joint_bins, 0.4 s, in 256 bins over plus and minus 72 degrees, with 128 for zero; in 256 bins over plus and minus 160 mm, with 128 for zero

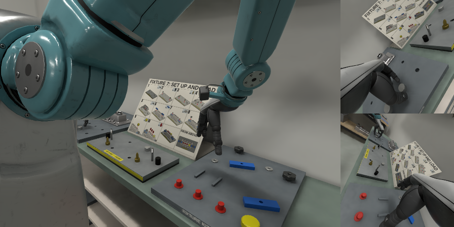R joints -5 143 -15 129 17 14 91, 400 -301 155, 0 0 -100, 73 68 0, 96, tips 15 -12 123, 21 106 124, 4 106 125. L joints 57 79 -62 107 80 -44 0, 484 376 45, 0 0 -100, -90 45 0, 20, tips 16 -22 124, 16 -71 126, 6 -44 74. Torso joints 293. Base. Camera -76 -456 355, 84 49 -25, 51 -86 4

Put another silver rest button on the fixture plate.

128 128 128 128 128 128 128 255 128 128 128 128 128 128 128 128 128 127 127 127 127 127 130 128 54 128 128 128 128 128 128 128 128 128 128 128 128 128
